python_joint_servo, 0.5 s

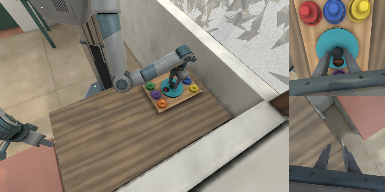R joints 75 0 -100 62 -99 75 -113, 656 73 99, 0 0 -100, -5 -100 0, 38. L joints 31 11 102 118 143 116 -166, 132 629 69, 0 0 -100, 69 72 0, 43. Torso joints 893. Base. Camera 681 547 804, -49 -9 -87, -23 97 3
right.servo_j([1.316, -0.002, -1.738, 1.080, -1.726, 1.305, -1.968])
right.gripper.move(0.038)
left.servo_j([0.545, 0.187, 1.783, 2.052, 2.502, 2.019, -2.896])
left.gripper.move(0.043)
torso.move(0.893)
base.move(0.000, 0.000, 0.000)

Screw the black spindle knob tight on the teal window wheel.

right.servo_j([1.316, -0.003, -1.738, 1.078, -1.726, 1.305, -1.969])
left.servo_j([0.735, 0.239, 1.911, 2.054, 2.344, 1.857, -2.345])
